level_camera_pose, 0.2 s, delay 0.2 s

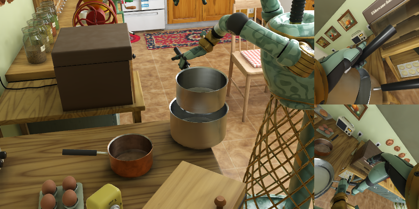R 105 284 1182, 0 100 0, -100 0 7, 81, tips 13 -10 103, 18 89 104, 3 90 105. L 89 562 1217, -25 96 11, 84 16 52, 0, tips 52 -84 64, 18 -37 66, 4 -39 65. Camera 770, -2 51 86, 100 4 0
R526571545500600500400500507081t500500500i500500500m500500500 L522641554475596511584516552000t500500500i500500500m500500500

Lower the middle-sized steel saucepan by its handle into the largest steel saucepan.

L524641556476597509585516550000t502503503i500499497m500498496
